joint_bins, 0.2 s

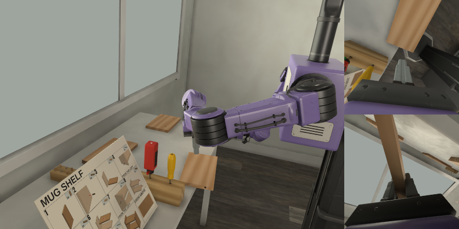R joints 4 81 103 108 -109 88 -90, 385 -405 889, 100 0 -1, 0 80 -60, 22. L joints 72 31 91 104 49 103 -29, 418 49 941, -13 -5 -99, -93 -35 14, 0. Torso joints 846. Base. Camera 208 1063 1458, 29 -90 -34, -94 -33 7

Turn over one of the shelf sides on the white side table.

129 120 126 119 125 130 99 0 128 128 128 128 128 128 128 0 128 128 128 128
